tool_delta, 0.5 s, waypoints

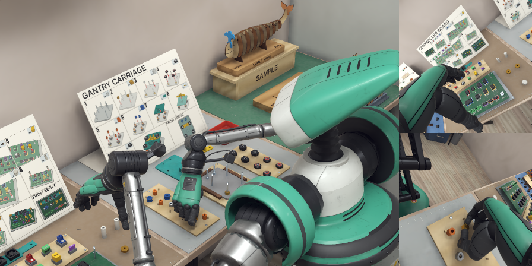R -29 1213 1455, 0 100 0, -21 0 -98, 2, tips 18 34 106, 18 58 108, 6 43 66, -10 41 59, -21 40 53. L -216 949 1169, 0 100 0, 73 0 -68, 96, tips 15 12 123, 21 -106 124, 4 -106 125, -13 -107 122, -28 -104 102. Base. Camera 2065, -1 53 85, 100 1 0

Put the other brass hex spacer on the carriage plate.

R534436455500501501498t500503499i501497499m500501501r500501501l500500501 L500500500 B500500500
